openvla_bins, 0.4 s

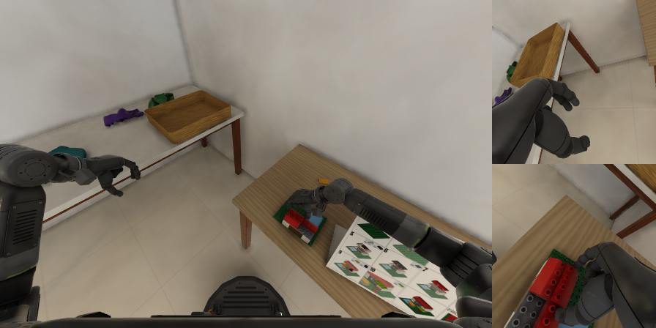R 217 204 699, 3 78 62, -75 -40 54, 48, tips 15 3 124, 15 89 125, 6 43 72, -10 41 62, -22 39 57. L -370 62 510, 0 68 74, -26 71 -65, 50, tips 15 -14 125, 24 -79 125, 6 -79 125, -10 -40 66, -22 -39 59. Base. Head 0 47. Camera 728, 0 -68 -73

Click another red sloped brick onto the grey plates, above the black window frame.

129 127 126 128 128 128 129 128 128 128 128 128 128 128 128 129 128 128 130 129 129 129 128 128 128 128 128 128 132 128 128 128 128 128 128 128 128 128 128 128 128 128 128 128 128 128 128 128 128
